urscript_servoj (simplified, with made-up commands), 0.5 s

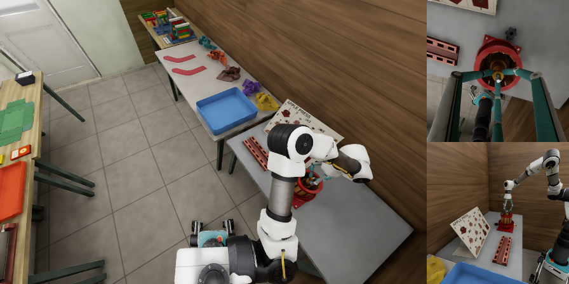R joints 137 0 107 118 56 59 -118, 366 -567 216, 0 -1 -100, -96 -27 0, 23, tips 0 -17 199, 16 9 199, -16 9 199. Torso joints 292. Base. Camera 118 -10 1047, 52 -1 -85, -3 -100 0
servoj([2.3833, -0.0029, 1.8619, 2.0664, 0.9831, 1.0319, -2.0668])
rq_move(221)
set_thumb([0.000, -0.017, 0.199])
set_index([0.016, 0.009, 0.199])
set_middle([-0.016, 0.009, 0.199])
set_torso([0.292])
set_base([0.000, 0.000, 0.0000])

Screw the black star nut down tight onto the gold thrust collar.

servoj([2.4043, 0.0375, 1.8259, 1.9951, 0.9283, 1.0694, -2.1167])
rq_move(184)
set_thumb([0.000, -0.034, 0.199])
set_index([0.029, 0.017, 0.199])
set_middle([-0.030, 0.017, 0.199])
set_base([0.000, 0.000, -0.0001])
